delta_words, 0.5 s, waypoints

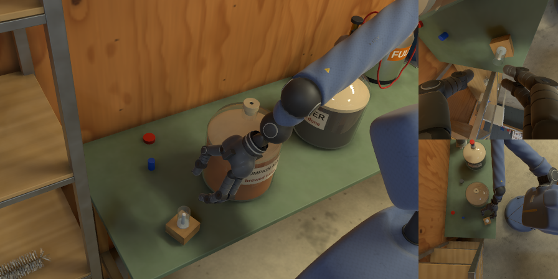R 71 953 792, -58 81 -1, 37 26 -89, 56, tips 0 -40 177, 15 38 178, -15 38 178. Camera 1844, 6 71 71, 100 -9 0

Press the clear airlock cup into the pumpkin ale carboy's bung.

R left 2 down 60 near 8 tipnear 17 cw 6 tipleft 2 open 1t500500500i500500500m500500500
